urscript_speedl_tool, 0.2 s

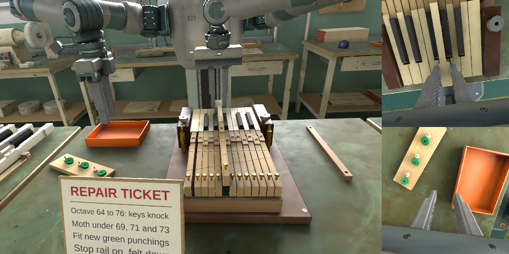R -253 267 626, 0 100 0, 7 0 100, 35. L 68 276 697, 0 100 1, -100 0 7, 22. Camera 372, -3 45 89, 100 7 0

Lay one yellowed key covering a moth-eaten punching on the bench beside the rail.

speedl(in_tool([0.000, 0.000, 0.000, 0.00, 0.00, 0.00]), a=5) # right
rq_move(184) # right
speedl(in_tool([0.001, -0.001, -0.086, 0.00, 0.00, 0.00]), a=5) # left
rq_move(255) # left
